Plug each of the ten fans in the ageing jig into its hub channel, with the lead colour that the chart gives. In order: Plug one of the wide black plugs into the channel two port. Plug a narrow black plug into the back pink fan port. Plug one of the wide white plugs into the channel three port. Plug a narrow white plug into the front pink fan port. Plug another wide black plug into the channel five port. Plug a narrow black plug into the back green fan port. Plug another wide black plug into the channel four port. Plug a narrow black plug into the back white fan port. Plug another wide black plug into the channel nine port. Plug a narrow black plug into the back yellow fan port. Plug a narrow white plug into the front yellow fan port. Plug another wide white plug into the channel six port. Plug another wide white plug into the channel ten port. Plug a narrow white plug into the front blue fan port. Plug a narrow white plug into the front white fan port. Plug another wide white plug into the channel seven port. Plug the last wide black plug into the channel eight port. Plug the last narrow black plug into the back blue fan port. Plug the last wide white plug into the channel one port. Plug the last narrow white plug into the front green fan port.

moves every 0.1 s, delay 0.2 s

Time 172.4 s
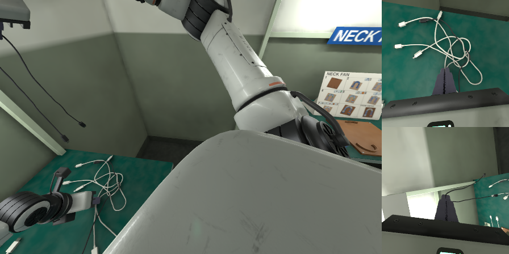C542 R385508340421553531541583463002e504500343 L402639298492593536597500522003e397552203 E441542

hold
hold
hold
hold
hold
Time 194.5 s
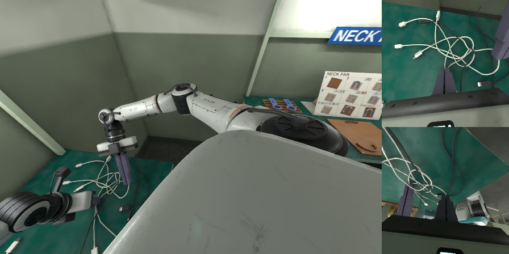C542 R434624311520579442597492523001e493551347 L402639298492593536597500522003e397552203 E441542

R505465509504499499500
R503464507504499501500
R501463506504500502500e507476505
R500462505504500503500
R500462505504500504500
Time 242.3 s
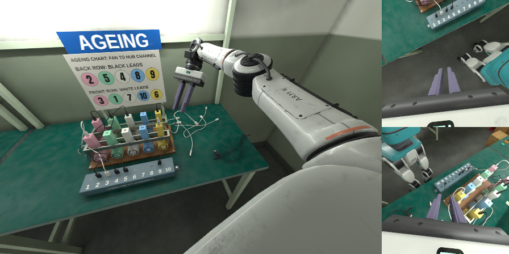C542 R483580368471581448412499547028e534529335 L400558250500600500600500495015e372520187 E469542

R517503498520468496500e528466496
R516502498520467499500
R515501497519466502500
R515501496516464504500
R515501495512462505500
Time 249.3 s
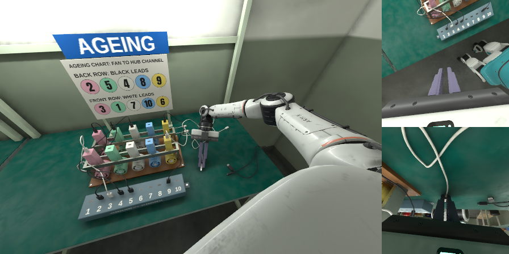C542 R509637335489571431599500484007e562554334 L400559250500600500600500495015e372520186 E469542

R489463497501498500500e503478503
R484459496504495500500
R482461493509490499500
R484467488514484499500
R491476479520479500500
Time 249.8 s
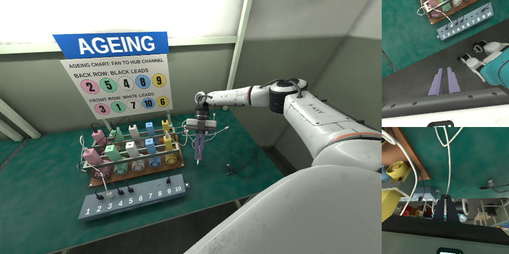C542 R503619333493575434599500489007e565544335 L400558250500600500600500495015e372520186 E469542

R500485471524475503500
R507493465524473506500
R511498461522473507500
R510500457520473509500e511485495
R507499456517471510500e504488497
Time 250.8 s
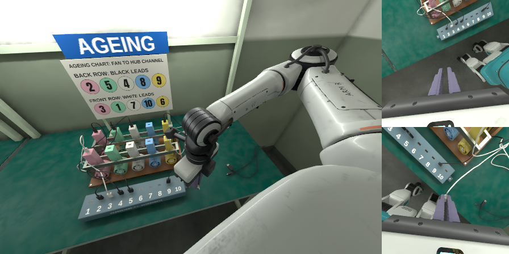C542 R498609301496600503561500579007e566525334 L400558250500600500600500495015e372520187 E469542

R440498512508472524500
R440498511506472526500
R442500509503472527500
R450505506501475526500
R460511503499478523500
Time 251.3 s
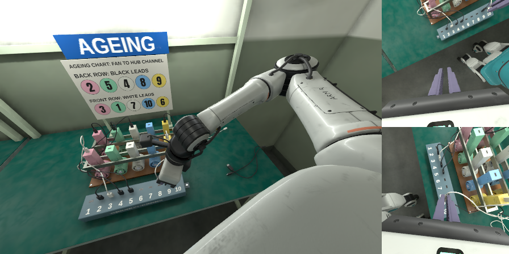C542 R466608305456589504509500600007e561530336 L400559250500600500600500495015e372520187 E469542

R471518500498484518500
R480524499498490512500e494514501
R488525498498495506500e488506502
R493521500499498502500e488503502
R497514500e492503501
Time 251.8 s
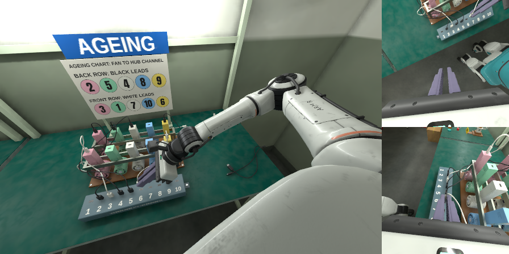C542 R448617305431570483476500597007e563541335 L400559250500600500600500495015e372520186 E469542

R499508500e496499501
Re497500500
R500501501
hold
hold
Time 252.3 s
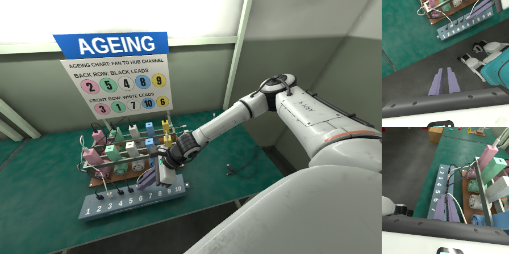C542 R447623305430569482475500597007e558542336 L400559250500600500600500495015e372520187 E469542

R500502501
R499504502
R499507502
R500509501e498504500
R500510500e498505500
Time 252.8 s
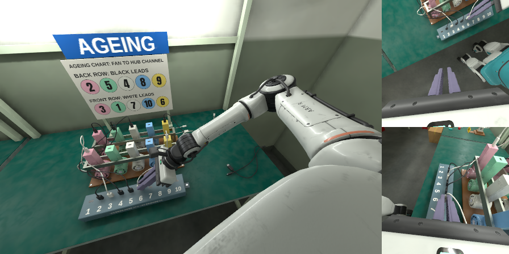C542 R447624306430569482475500597007e558542336 L400559250500600500600500495015e372520186 E469542

R501512500e497505500
R500515501e494505500
R500515501e494505500
R501512500e494503500
R501511501e496504500
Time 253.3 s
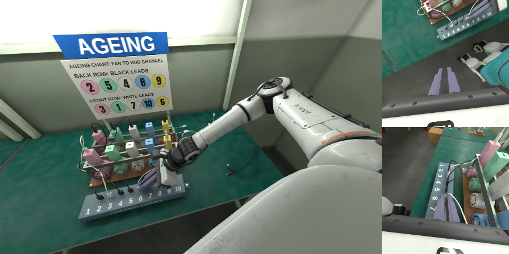C542 R446627306429568482475500597007e557544336 L400559250500600500600500495015e371520187 E469542

R501508501e497502500
R501505501e496500500
R501502500e496498500
R500500500e497498500
R501499500e498498500
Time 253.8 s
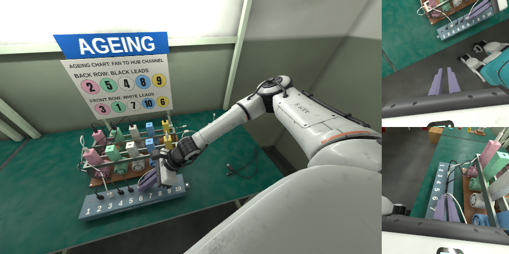C542 R446627306430569482475500597007e557543336 L400559250500600500600500495015e372520187 E469542

Re499499500
hold
hold
R501499501500500500521
hold
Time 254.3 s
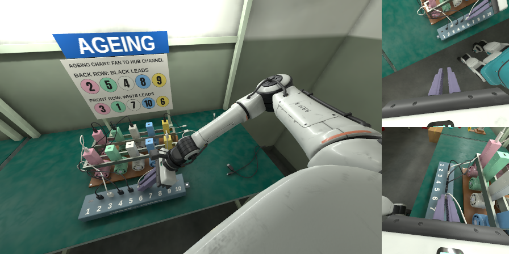C542 R447627306430569482476500597007e556542336 L400558250500600500600500495015e372520187 E469542

hold
hold
hold
hold
R500499500
R503496500
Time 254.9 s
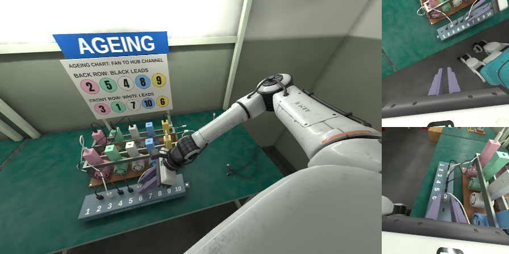C542 R447626306430569482476500597028e556542336 L400558250500600500600500495015e372520187 E469542

R508491501
R514481502
R519472501500502500500
R521466499501506497500e526478495
R521464499501512493500
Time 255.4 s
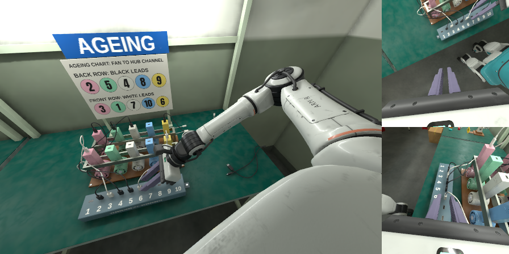C542 R451620307430569483476500597028e560537336 L400558250500600500600500495015e372520186 E469542

R523469502501520488500
R527478506500527484500
R531487511498533482500
R536493513496536481500e482477501
R539495513493537480500e482477500
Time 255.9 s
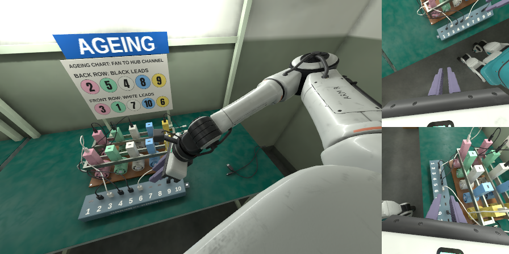C542 R465604308443582507512501599028e570528334 L400559250500600500600500495015e372520187 E469542

R540495512491537481500e488481499
R540495511488537483500e497486497
R539495510487538486500e506491497
R539494510488540490500e517496496
R538493512491541494500e525500494
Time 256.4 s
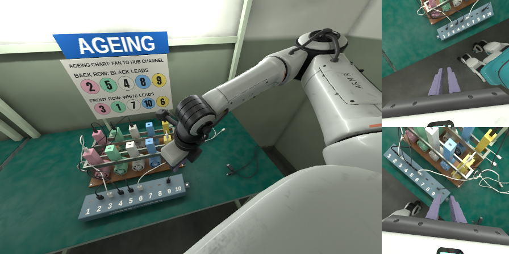C542 R487601315484597516574501567028e564518333 L400558250500600500600500495015e372520187 E469542

R533494518493542497500e527502492
R527494524496543499500
R519495531497544499500
R513497536498544500500
R510498540498544500500
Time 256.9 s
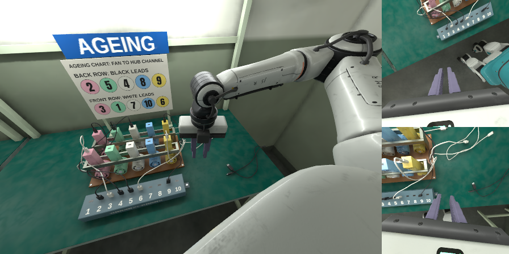C542 R505597325500600507600501492028e578518329 L400559250500600500600500495015e372520186 E469542

R508498541498544500500e502499499
R507498542499544501500e501497499
R506497541500543502500
R506497537500538502500
R505498531500532501500
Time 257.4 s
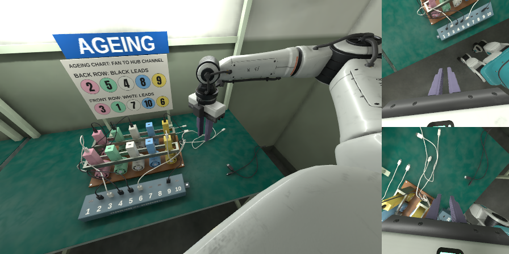C542 R510596347502600501559500420028e581519328 L400558250500600500600500495015e372520187 E469542

R503499523501524501500
R502499514501515501500
R501499506
hold
R500500500
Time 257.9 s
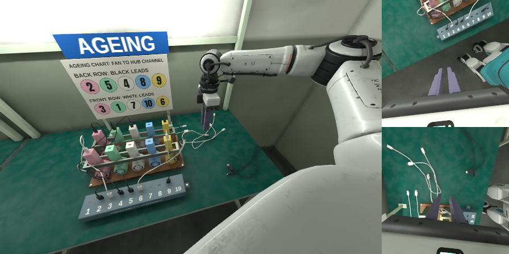C542 R512595360500600500516500401028e580520329 L400558250500600500600500495015e372520187 E469542

R500500500500500500500
R500500501500501500500
R500501503501505499500
R501503506503510499500
R502505511505519498500
R503506516506528497500e492495502
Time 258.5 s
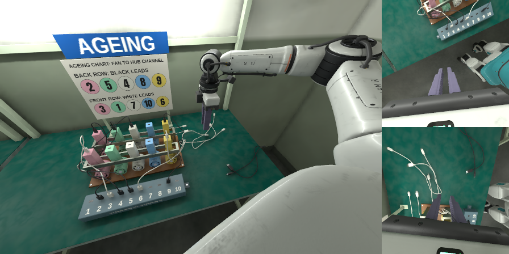C542 R512595361500600501512501401028e580520329 L400558250500600500600500495015e372520187 E469542

R503507521508535496500e486494504
R504508523510539496500e483496505
R504510522510541496500e480498506
R503511521510542496500e475500507
R501513519510542496500e471501507
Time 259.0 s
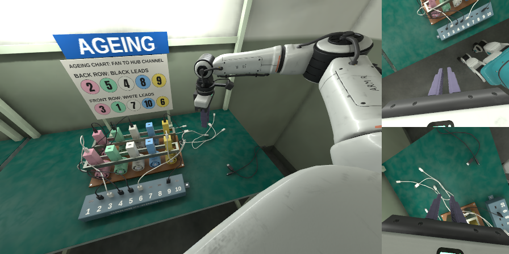C542 R514599370510599511459514410028e574518331 L400559250500600500600500495015e372520187 E469542

R500515516510542496500
R498516514511542496500
R497517513510541496500
R496517513510541496500
R495518512510541496500
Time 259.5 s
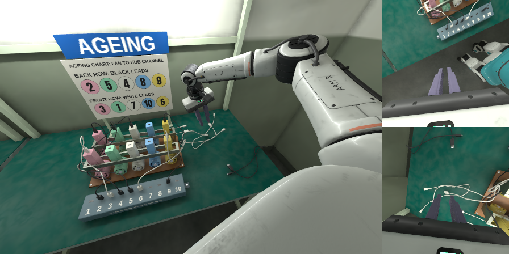C542 R514607380529595514409532472028e557521335 L400559250500600500600500495015e372520187 E469542

R495517510509536496500
R496515510508529497500
R497511508506519498500
R497508505503511499500
R498504503502505500500
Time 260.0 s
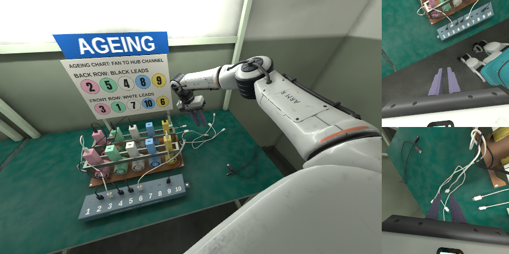C542 R512616386542591503418537543028e536532335 L400559250500600500600500495015e372520186 E469542

hold
hold
hold
R504507501499500499500
R508516502498501499500
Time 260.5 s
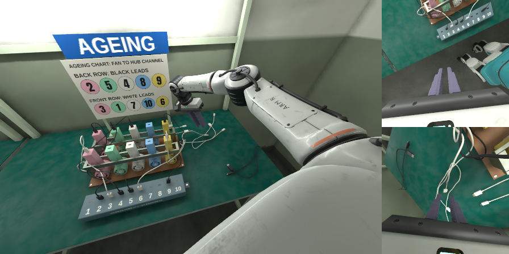C542 R511618388543590501423536552028e531536334 L400559250500600500600500495015e372520187 E469542

R512526502498501499500
R515532503499501499500
R515529502499501499500
R511522501
R506513501
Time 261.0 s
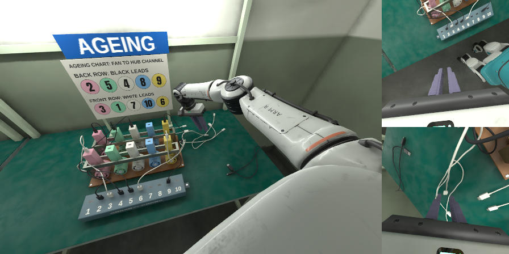C542 R516629389545589498424539553028e530544334 L400559250500600500600500495015e372520186 E469542

R503506500
R501502500
hold
hold
R500500500500500500472
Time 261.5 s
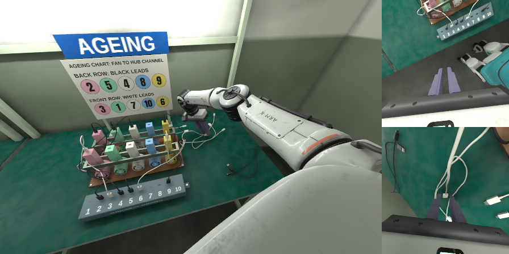C542 R520635389545589498425539553028e530548333 L400559250500600500600500495015e372520187 E469542

R500500500
hold
hold
hold
hold
hold
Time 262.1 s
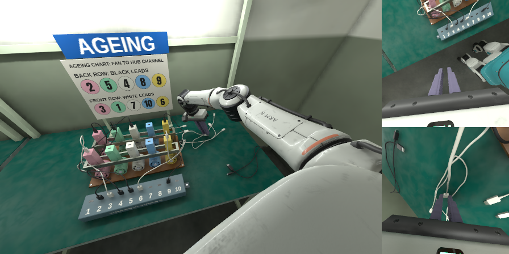C542 R520635389545589498425539553015e530548333 L400559250500600500600500495015e372520187 E469542

hold
R499496498
R498491496
R497483494500499501500
R495476490500498502500
R493470487501495506500
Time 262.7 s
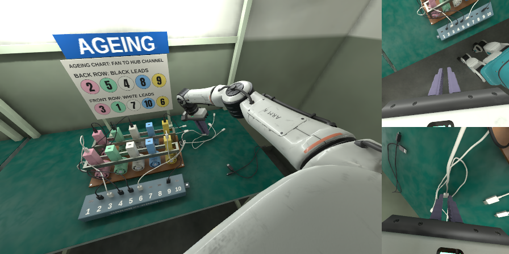C542 R519633388545589498424539553015e532546334 L400559250500600500600500495015e372520186 E469542

R491467485501491510500e540460504
R488464482501487514500
R486463479501482518500
R486464479500476519500
R487468481499471516500
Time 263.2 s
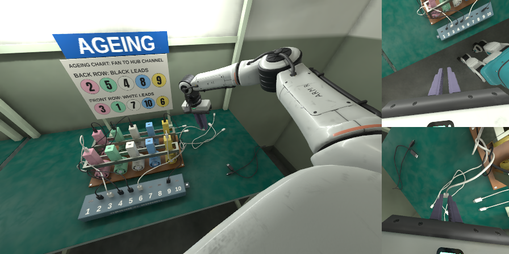C542 R514615380528596508411522539015e551526336 L400558250500600500600500495015e372520187 E469542

R489475484498465511500
R491482487497459506500
R492487490497456502500e514499495
R494489491498454500500e507498497
R495491492498453499500e503500499
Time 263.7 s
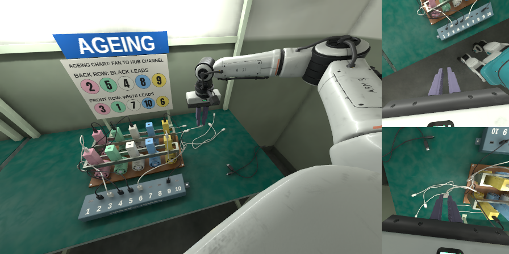C542 R508600370498599512403501474015e575520331 L400558250500600500600500495015e372520187 E469542

R496492492498453498500e501501500
R497494494498453498500e498501501
R498496495499453497500e496502502
R499498495499453497500e495501502
R500499496500453496500
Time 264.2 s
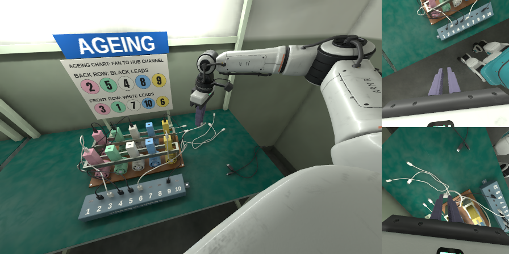C542 R505596366493600504461501408015e577520330 L400558250500600500600500495015e372520187 E469542

R500500496500453497500
R501501495500453497500
R501502493500453497500
R502503490501453497500e500500500
R503506486501453498500e506500498
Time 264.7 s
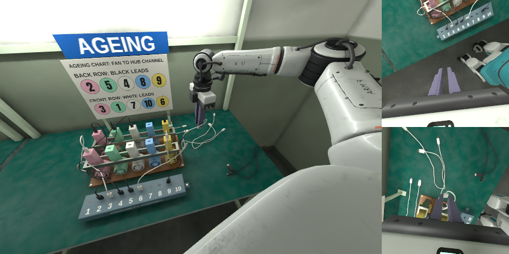C542 R506596363498600500548501412015e575522331 L400558250500600500600500495015e372520186 E469542

R504507482500453499500e510502497
R503509476501456500500
R501512471503461500500
R497514464506468499500
R492517457509474500500
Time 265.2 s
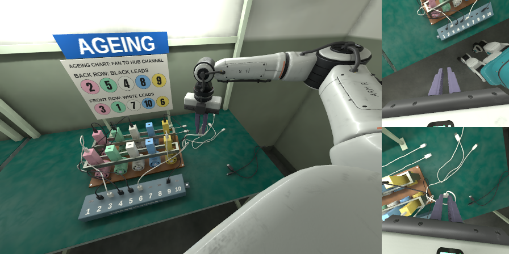C542 R507600353500600502598501481015e578523330 L400559250500600500600500495015e372520186 E469542

R488518453512481501500
R484517453514487502500
R479516455515491502500e460497512
R475515458516495503500e439499514
R472513464516498504500e425508511
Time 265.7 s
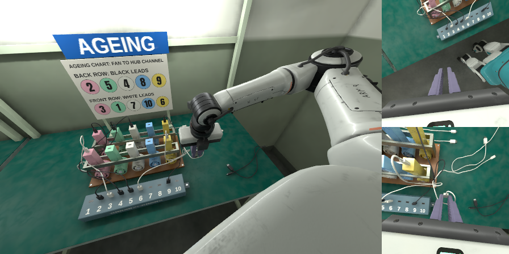C542 R500609329495597525598500521015e576525331 L400559250500600500600500495015e372520187 E469542

R471513470516499504500
R473515479514499504500
R478517488511500504500
R485517494506500503500
R492515498503500501500
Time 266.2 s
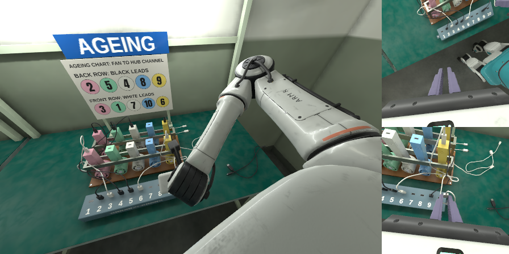C542 R486617313488585552597499524015e537530335 L400559250500600500600500495015e372520187 E469542

R497512500
R499507501
R500504500
hold
R500500500
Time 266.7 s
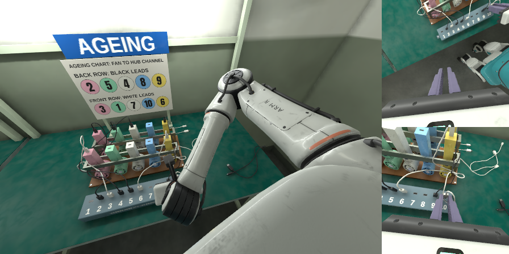C542 R482624312487582556597499524015e527537333 L400559250500600500600500495015e372520187 E469542

hold
hold
hold
hold
hold
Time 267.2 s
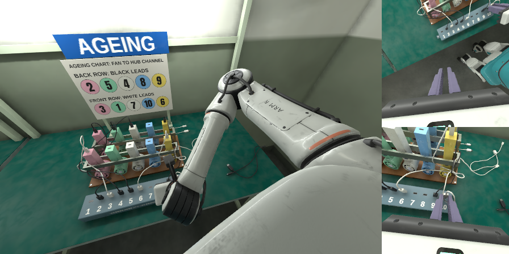C542 R482624312487582556597500524015e527538333 L400559250500600500600500495015e372520186 E469542

hold
hold
R501497501500502500500
R501493502501505501500
R502486503502509500500
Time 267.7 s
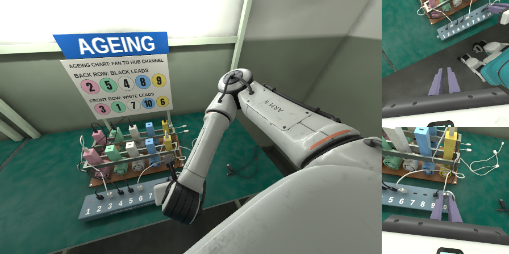C542 R482624312487582556597500524015e527538333 L400559250500600500600500495015e372520186 E469542

R503481505504513500500
R504477508508517499500e477486491
R506474510512519498500e465474484
R507472511515521498500e459468476
R508473512518522497500e459468473
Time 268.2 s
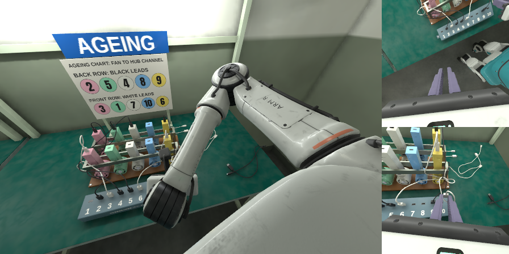C542 R484613315501576565600499500015e522533331 L400558250500600500600500495015e372520187 E469542

R508477512517520496500e464474471
R507480511515517497500e472478473
R505486508511512498500e482485481
R503491504506507499500e490492488
R501496502503503500500e495496494
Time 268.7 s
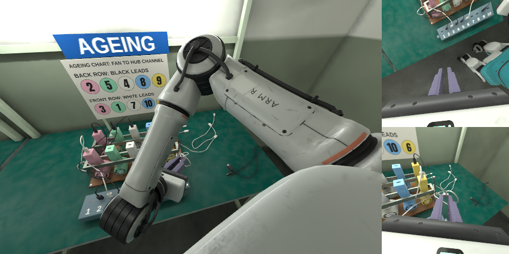C542 R488601322531553579593499464015e502518317 L400559250500600500600500495015e372520187 E469542

hold
hold
hold
R499503498497498500500e501496499
R498506496495494501500e502491498
R497511494491490502500e506487500
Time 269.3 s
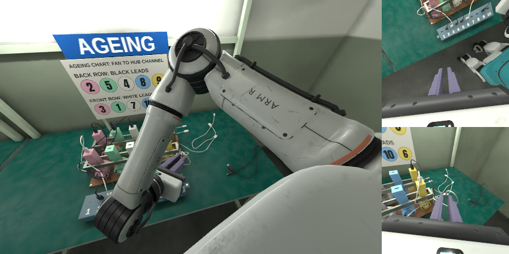C542 R488599322535550579591501460015e499516314 L400559250500600500600500495015e372520186 E469542

R495516491487486502500e512489506
R493521489483482502500e521496516
R492523488482479503500e528503523
R492524488484479503500
R493524489486480502500
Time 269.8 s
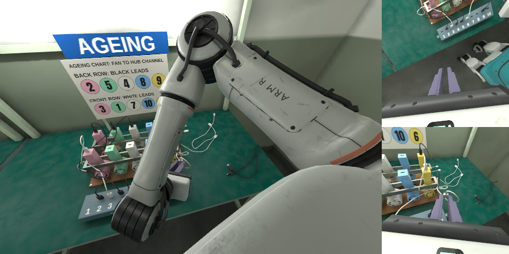C542 R486607318516566573598497481015e504512317 L400559250500600500600500495015e372520187 E469542

R494523491490482501500
R496521493494484501500
R498517496497489500500
R499513497498494500500
R500508499499497500500
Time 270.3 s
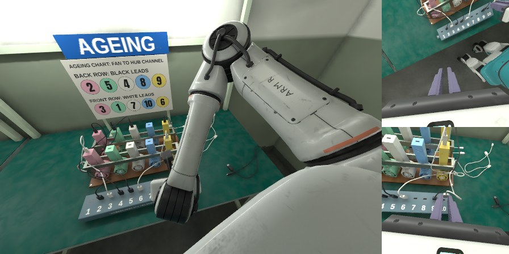C542 R482620313489581558598500518015e515515325 L400559250500600500600500495015e372520186 E469542

R500504500
R500502500
hold
hold
R499502502
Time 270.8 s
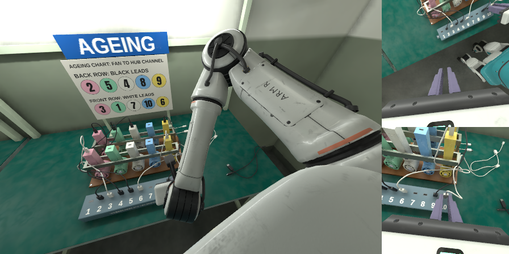C542 R482624312486582555597500524015e515518325 L400559250500600500600500495015e372520186 E469542

R498505502
R499507501
R500507500
R500509500
R500512500
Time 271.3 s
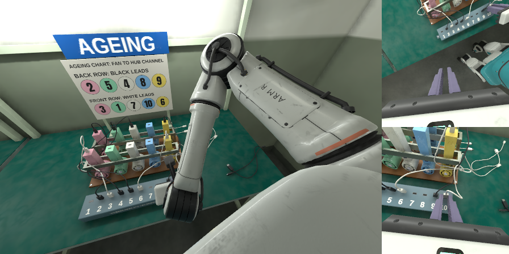C542 R482626313486582556597500524015e514519326 L400559250500600500600500495015e372520186 E469542

R500515500
R501517499
R501516499
R501512498
R501507498
